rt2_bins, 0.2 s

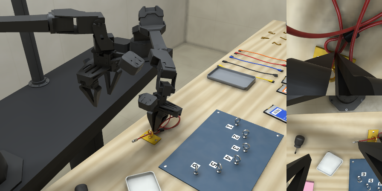R 308 -221 231, -3 -1 -100, -2 100 0, 66. L 379 -52 26, -9 -28 -96, 99 -13 -5, 3. Camera 698 -721 627, -40 75 -53, 89 46 -2

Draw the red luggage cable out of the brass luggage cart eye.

0 128 128 128 128 128 128 0 132 145 127 131 130 127 255
